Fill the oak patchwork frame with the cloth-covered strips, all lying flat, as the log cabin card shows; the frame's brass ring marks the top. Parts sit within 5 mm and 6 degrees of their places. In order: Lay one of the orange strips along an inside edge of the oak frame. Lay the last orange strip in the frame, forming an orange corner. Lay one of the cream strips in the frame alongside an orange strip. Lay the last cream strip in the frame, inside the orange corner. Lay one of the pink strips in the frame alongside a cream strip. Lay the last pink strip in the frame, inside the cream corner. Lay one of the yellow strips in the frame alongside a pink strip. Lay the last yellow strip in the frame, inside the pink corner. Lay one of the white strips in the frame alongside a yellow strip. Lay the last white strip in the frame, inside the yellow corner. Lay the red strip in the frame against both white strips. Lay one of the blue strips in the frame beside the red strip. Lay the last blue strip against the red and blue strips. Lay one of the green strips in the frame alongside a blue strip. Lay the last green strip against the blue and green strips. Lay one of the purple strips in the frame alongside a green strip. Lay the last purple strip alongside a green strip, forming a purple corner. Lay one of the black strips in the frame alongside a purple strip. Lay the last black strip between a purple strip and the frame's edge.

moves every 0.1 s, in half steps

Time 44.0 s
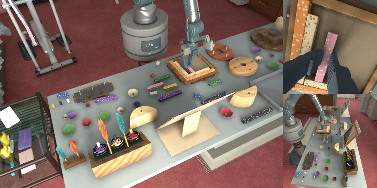C546 R565707508500600500591500542016e544560547

hold
hold
R502498502
R498496500
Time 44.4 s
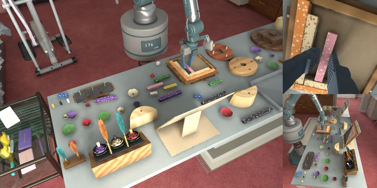C546 R565707508500600500591500542023e544560548

R487496494
R476500490
R478502490
R485502495
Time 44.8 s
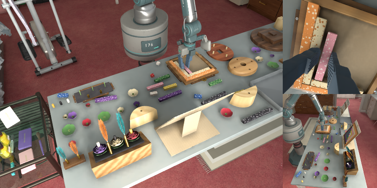C546 R561706506500600500591500542023e542559546

R491500498
R496500499
hold
hold
R505502503
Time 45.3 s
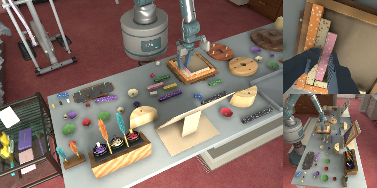C546 R559706506500600500591500542023e541559546

R509500506
R511486506
R504470501500496500504
R481462487500480500500
